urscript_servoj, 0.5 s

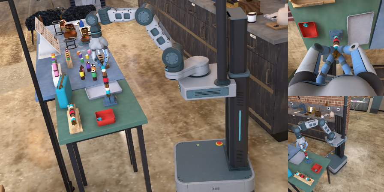R joints -36 43 21 76 -1 83 116, 605 47 267, -1 0 -100, -53 -85 0, 20, tips 0 -19 157, 20 0 157, 0 20 158, -19 0 157. Torso joints 565. Base. Camera 174 1872 1013, 10 -87 -47, -99 -5 -12
servoj([-0.6281, 0.7552, 0.3657, 1.3301, -0.0168, 1.4542, 2.0237])
rq_move(224)
set_thumb([0.000, -0.019, 0.157])
set_index([0.020, 0.000, 0.157])
set_middle([0.000, 0.020, 0.158])
set_ring([-0.019, 0.000, 0.157])
set_torso([0.565])
set_base([0.000, 0.000, 0.0000])

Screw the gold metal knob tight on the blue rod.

servoj([-0.6754, 0.8119, 0.3903, 1.2953, 0.0038, 1.4605, 2.5868])
rq_move(247)
set_thumb([0.000, -0.009, 0.153])
set_index([0.008, -0.001, 0.151])
set_middle([-0.001, 0.005, 0.151])
set_ring([-0.004, 0.000, 0.150])
set_base([0.000, 0.000, -0.0004])
